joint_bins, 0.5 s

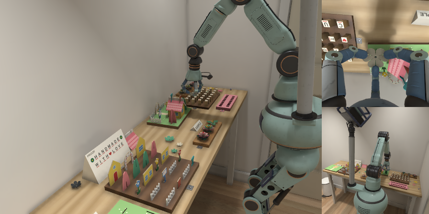R joints 2 26 113 0 31 -66, 453 -17 117, 5 0 -100, 44 90 2, 39, tips 0 -27 133, 24 14 132, -24 14 133. Torso joints 291. Base. Camera -3 1241 616, 43 -81 -39, -89 -45 -5

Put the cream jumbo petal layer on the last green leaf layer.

87 113 174 117 102 186 44 128 128 128 128 128 128 128 128 128 128 128 128 128
